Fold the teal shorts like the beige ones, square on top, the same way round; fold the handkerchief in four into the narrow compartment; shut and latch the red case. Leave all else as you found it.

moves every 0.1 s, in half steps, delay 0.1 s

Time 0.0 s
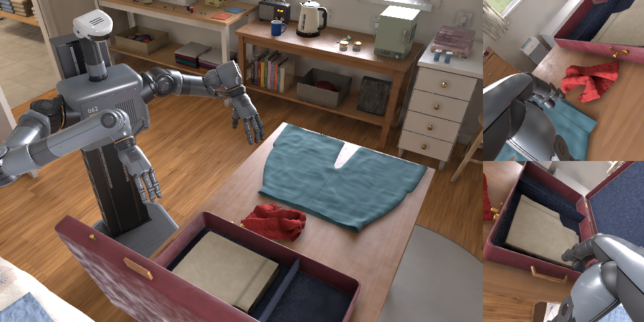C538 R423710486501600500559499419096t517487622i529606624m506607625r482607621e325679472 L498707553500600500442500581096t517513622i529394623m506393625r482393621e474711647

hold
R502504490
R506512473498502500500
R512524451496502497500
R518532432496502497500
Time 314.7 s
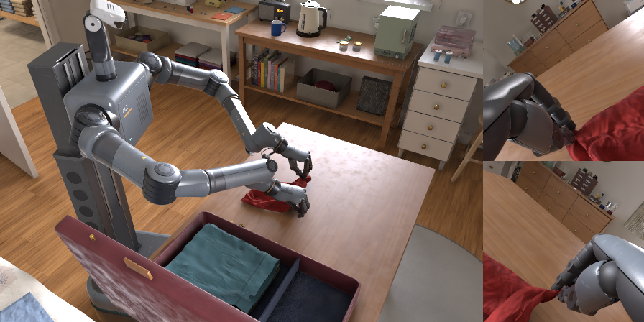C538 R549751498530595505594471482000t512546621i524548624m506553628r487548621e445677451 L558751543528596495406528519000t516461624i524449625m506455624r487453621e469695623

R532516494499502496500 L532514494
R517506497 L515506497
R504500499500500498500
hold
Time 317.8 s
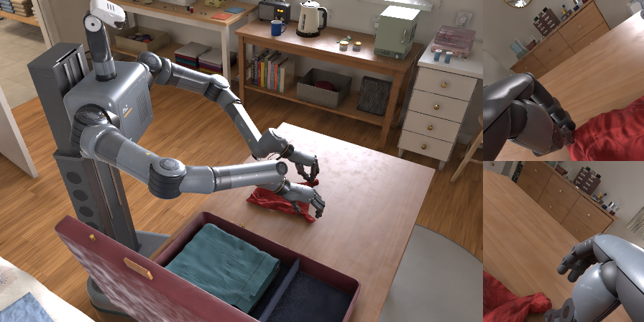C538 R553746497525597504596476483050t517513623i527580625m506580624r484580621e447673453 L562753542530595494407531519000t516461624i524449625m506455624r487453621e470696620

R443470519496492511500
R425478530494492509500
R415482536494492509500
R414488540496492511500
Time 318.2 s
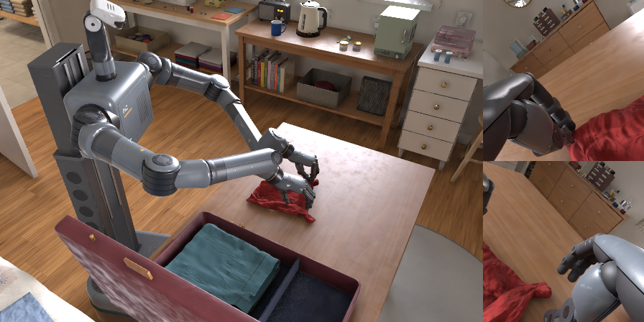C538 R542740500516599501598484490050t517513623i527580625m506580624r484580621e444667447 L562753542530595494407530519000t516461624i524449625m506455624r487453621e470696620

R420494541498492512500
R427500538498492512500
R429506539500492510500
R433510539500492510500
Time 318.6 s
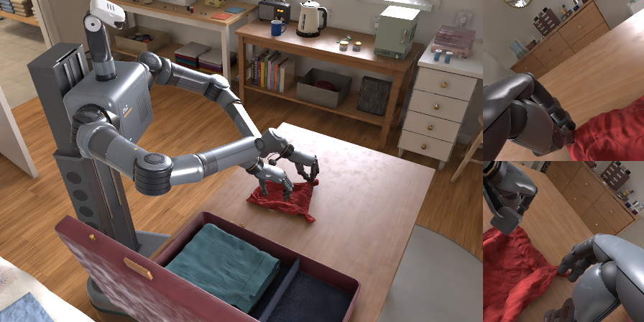C538 R522738510508600500600492497050t517513623i527580625m506580624r484580621e441663443 L562753542530595494407530519000t516461624i524449625m506455624r487453621e470696620

R435514538500490510500
R447514532500492510500
R463512523
R481506513499498504500
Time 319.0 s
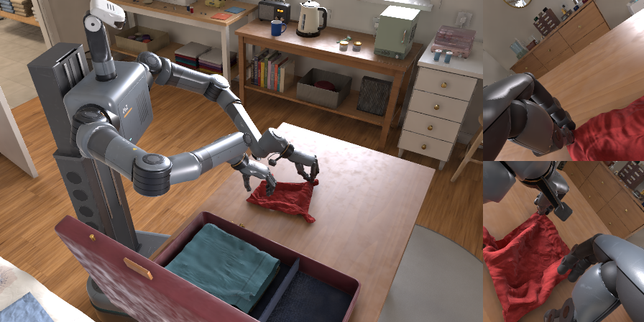C538 R509741518501600500600499502050t517513623i527580625m506580624r484580621e441663443 L562753542530595494407531519000t516461624i524449625m506455624r487453621e470696620

hold
hold
hold
R495500503500498500500t500497500i500502500m500503500r500503500 L500500500500506500500
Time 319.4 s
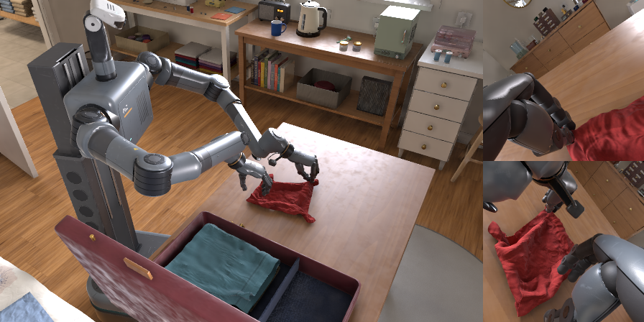C538 R508742518500600500600500503050t517513623i527580625m506580624r484580621e441663443 L562753542530595494407530519000t516461624i524449625m506455624r487453621e470696620

R490498508500496502500t500492500i501508500m500508500r499509500 L502500502500512500500
R488498510499496506500t500487500i501513500m500513500r499514500 L502500502502520502500
R488498510498494508500t500483500i501516500m500516500r499516500 L502502502501526504500
R490498508498492508500t500483499i501513500m500517500r499515500 L500502500501530504500e509470514
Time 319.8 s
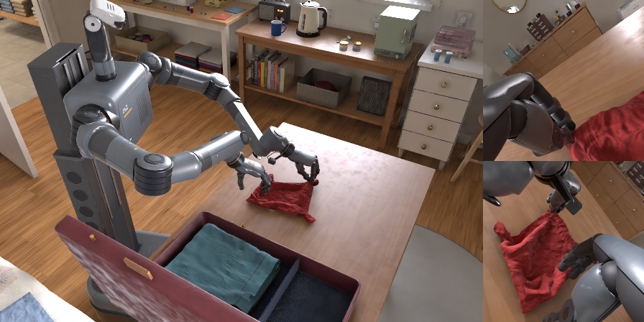C538 R505741520497600499600503506071t517503623i528591625m506591624r483591621e442663444 L562753543528596492409529530000t516461624i524449625m506455624r487453621e470694622

R492500509498492508500t500487498i501510499m500513500r499513500 L502502500503530505500
R496500507498494508500i501506499 L502502500503528507500
R499500506498494508500i500505499m500503500 L502504500501528506500
R501500504498494508500 L500504500501530504500
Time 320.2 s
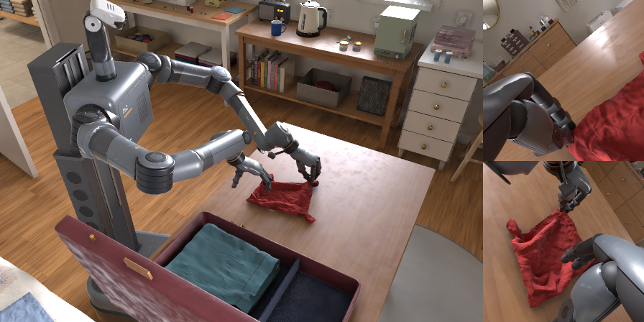C538 R504741522491600498599509511096t517488622i529604624m506606625r482607621e443663445 L562754543522597488417525549000t516461624i524449625m506455624r487453621e473687623

R503500505498492508500 L500504500503530505500
R509502508498492512500 L500504500503528505500
R514506511496492518500 L498506498503528505500
R525514515496492520500 L498508498503526505500
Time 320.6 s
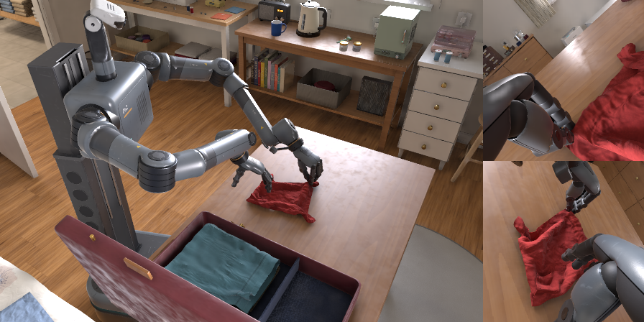C538 R505742523483598495597517516096t517487622i529606623m506607625r482607621e445664448 L562755542516598485429522567000t515461624i524449625m506454624r487453621e478674618

R535518519494494519500 L504504503503524505500e526412413
R535520519494494517500 L507500506504520503500
R529516516497494514500 L505500505505516503500
R520512512498496508500 L497506504504512503500
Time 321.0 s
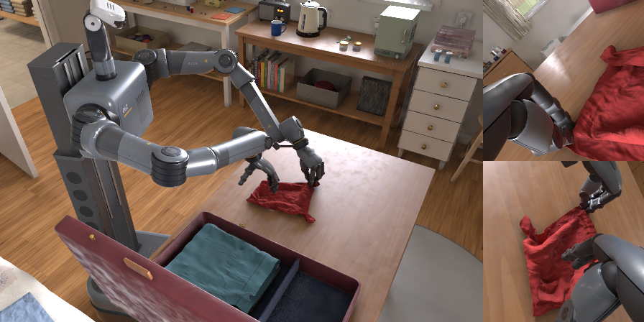C538 R511745526471595490593530519096t517487622i529606623m506607625r482607621e450667457 L563755542512598484440520578000t515461624i524449625m506454624r487453621e481663605

L498502502502506502500
R500502500500500500500
L498500500
hold
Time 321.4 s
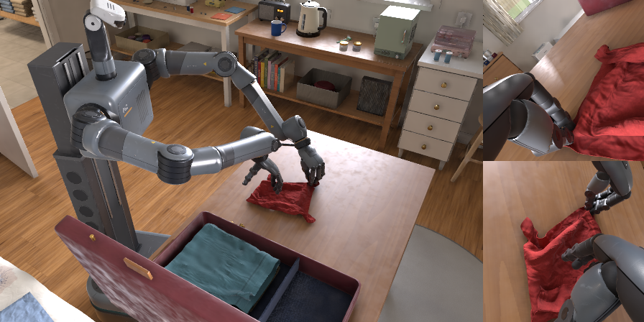C538 R513747528467594489592534521096t517487622i529606623m506607625r482607621e452669460 L563756543510598486444517581000t515461624i524449625m506454624r487453621e481662601

hold
R504510503
R505520503
R504530501
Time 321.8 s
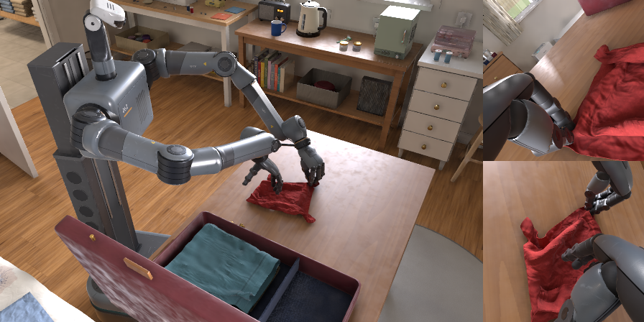C538 R514748528468594489592534521096t517487622i529606623m506607625r482607621e453670461 L563756543510598486444517581000t515461624i524449625m506454624r487453621e481662601

R504534501
R500524500
R492508498
R483500494
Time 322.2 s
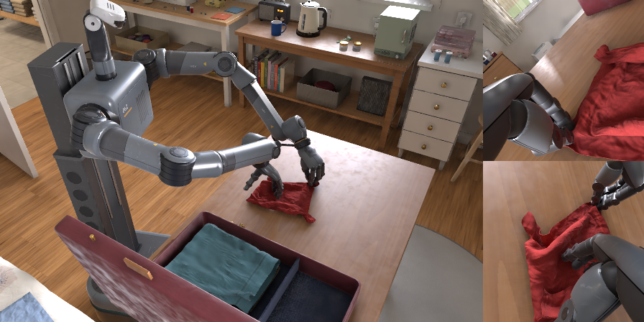C538 R514754528468594489592534521096t517487622i529606623m506607625r482607621e453672462 L563756543510598486444517581000t515461624i524449625m506454624r487453621e481662601

R475500491
R466500487
R460500486
R456498485
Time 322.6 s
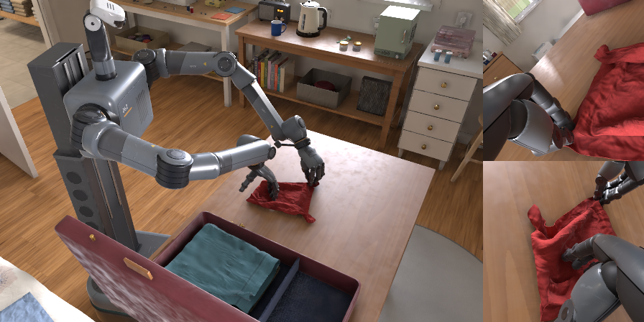C538 R508754526468594489592534521096t517487622i529606623m506607625r482607621e450671457 L563756543510598486444517581000t515461624i524449625m506454624r487453621e481662601

R452498484
R450500484
R450500484
R452500484
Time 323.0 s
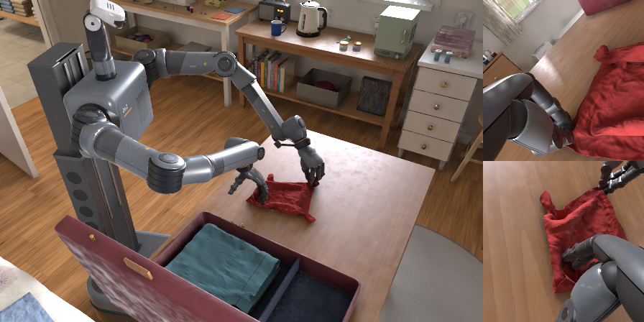C538 R498754523468594490592534521096t517487622i529606623m506607625r482607621e446669450 L563756543510598486444517581000t515461624i524449625m506454624r487453621e481662601

R454500485
R458498485
R460498486
R458500485
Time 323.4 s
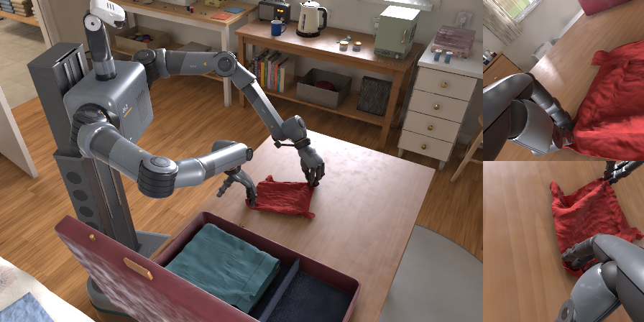C538 R488754519468594490592534521096t517487622i529607623m506607625r482607621e442667444 L563756543510598486444517581000t515461624i524449625m506454624r487453621e481662601

R456500485
R454500485
R456500485
R458500485
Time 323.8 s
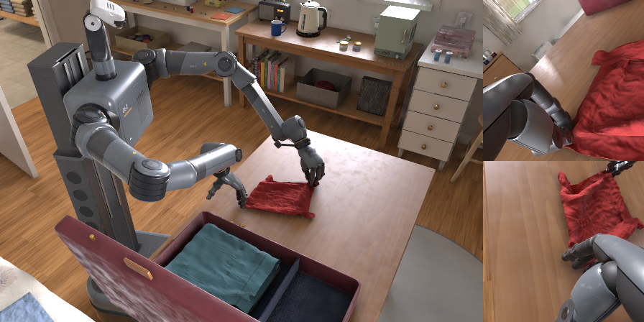C538 R478754516468594490592534521096t517487622i529607623m506607625r482607621e437665439 L563756543510598486444517581000t515461624i524449625m506454624r487453621e481662601

R458500487
R462500488498500500500
R467500489
R471500490
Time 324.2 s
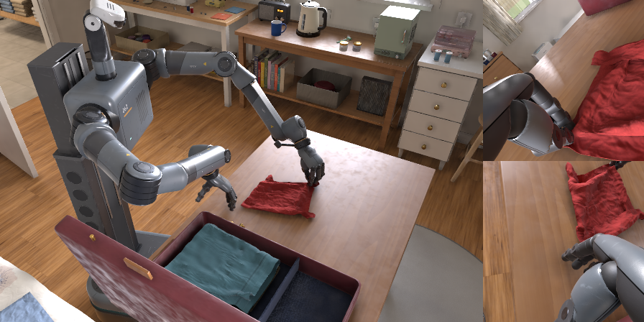C538 R470754513468594489592534521096t517487622i529607623m506607625r482607621e433664435 L563756543510598486444517581000t515461624i524449625m506454624r487453621e481662601

R475496491
R481484492
R485470495
R490468498
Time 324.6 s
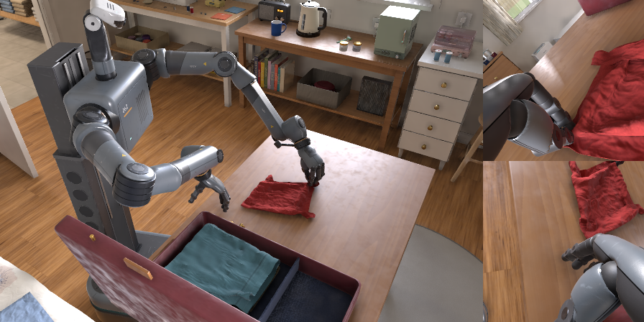C538 R465751512468594489592534521096t517487622i529607623m506607625r482607621e430661433 L563756543510598486444517581000t515461624i524449625m506454624r487453621e481662601

R494472499
R498484500
hold
R500500500
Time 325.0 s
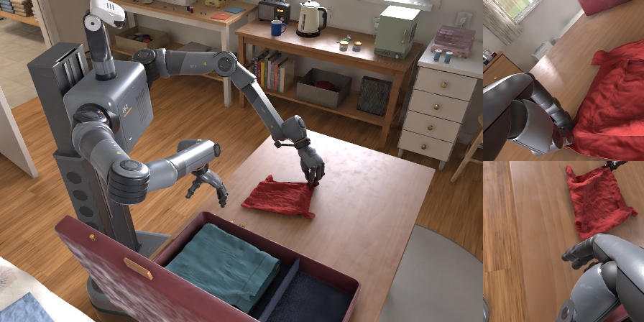C538 R464747511468594489592534521096t517487622i529607623m506607625r482607621e429659432 L563756543510598486444517581000t515461624i524449625m506454624r487453621e481662601

hold
hold
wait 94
R516494503502500500500
R533488509502502500500
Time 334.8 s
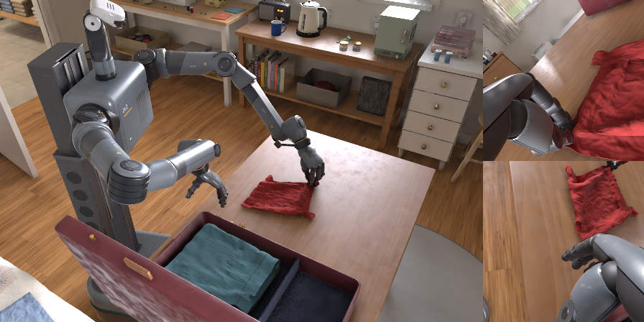C538 R465746512468594490592534521096t517487622i529606623m506607625r482607621e429659432 L563756543510598486444517581000t515461624i524449625m506454624r487453621e481662601

R552482515504502499500
R566480517504502499500
R570480518506502499500
R572484517506504499500e524500521
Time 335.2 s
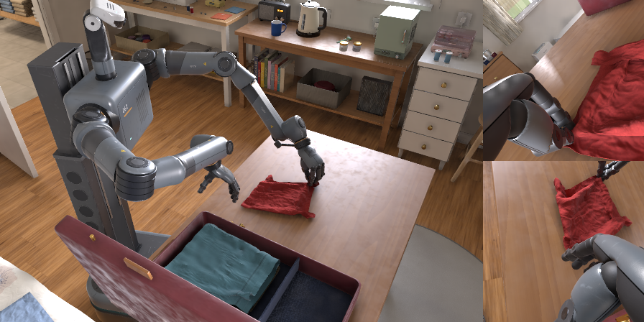C538 R478742515468594493592533521096t517487622i529606623m506607625r482607621e434660436 L563756543510598486444517581000t515461624i524449625m506454624r487453621e481662601

R572488517506504499500e526502524
R572492517506502499500
R572494517507502497500
R574498515505504497500
